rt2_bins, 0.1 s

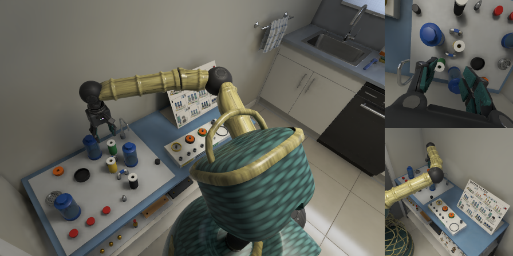R 698 185 221, -1 -1 -100, -21 98 0, 60. Camera -1 203 986, 56 -39 -73, -46 -88 11

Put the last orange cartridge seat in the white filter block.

0 130 147 127 128 128 128 119
